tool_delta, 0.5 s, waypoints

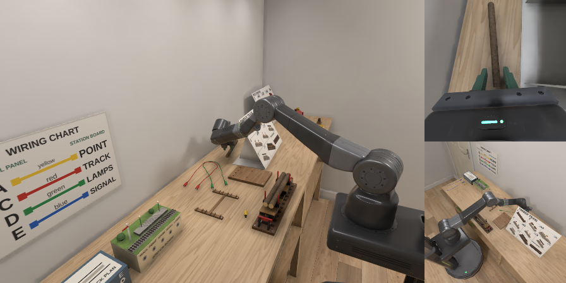R 63 603 1357, 19 81 55, 95 0 -32, 36. Base. Camera 651, -2 38 93, 100 6 0

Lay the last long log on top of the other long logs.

R517500541500501500500
